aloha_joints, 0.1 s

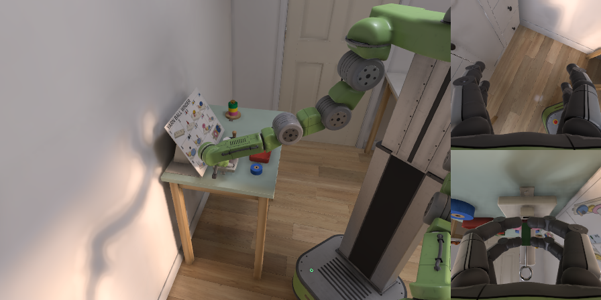R joints 25 21 38 21 -1 -119 61, 428 -539 64, -50 -50 -71, 72 -69 -1, 6, tips 19 -12 129, 18 10 128, -18 14 129, -18 -14 130. L joints 22 -22 66 60 51 -90 75, 577 287 124, 56 -21 -80, -35 -94 0, 126, tips 18 74 147, 18 -74 147, -18 -74 147, -18 74 147. Torso joints 738. Base. Camera 912 371 902, -38 -70 -60, -87 50 -3
[0.382, -0.392, 1.145, 1.052, 0.896, -1.578, 1.301, 1.00, 0.018, 0.074, 0.147, 0.018, -0.074, 0.147, -0.018, -0.074, 0.147, -0.018, 0.074, 0.147, 0.429, 0.371, 0.662, 0.359, -0.026, -2.077, 1.064, 0.05, 0.019, -0.012, 0.129, 0.018, 0.010, 0.128, -0.018, 0.014, 0.129, -0.018, -0.014, 0.130, 0.738, 0.000, 0.000, 0.000]

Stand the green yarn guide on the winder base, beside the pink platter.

[0.382, -0.391, 1.145, 1.051, 0.896, -1.578, 1.301, 1.00, 0.018, 0.074, 0.147, 0.018, -0.074, 0.147, -0.018, -0.073, 0.147, -0.018, 0.074, 0.147, 0.437, 0.402, 0.608, 0.347, -0.056, -2.030, 1.068, 0.05, 0.019, -0.012, 0.129, 0.018, 0.010, 0.128, -0.018, 0.010, 0.128, -0.018, -0.011, 0.128, 0.738, 0.000, 0.000, 0.000]
